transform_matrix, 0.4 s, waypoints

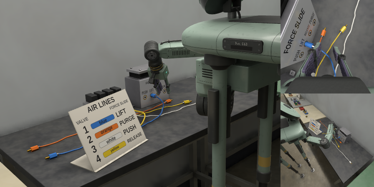R 674 -168 102, 20 -44 -87, -94 -34 -4, 36. Base. Camera -536 954 593, 75 -60 -29, -64 -77 -7
matrix: 0.282 -0.938 0.202 0.674 -0.829 -0.344 -0.440 -0.168 0.482 -0.043 -0.875 0.102; gripper: 0.036
base: 0.000 0.000 0.000

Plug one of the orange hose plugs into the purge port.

matrix: -0.011 -0.993 0.120 0.721 -0.981 -0.013 -0.192 -0.222 0.192 -0.120 -0.974 0.059
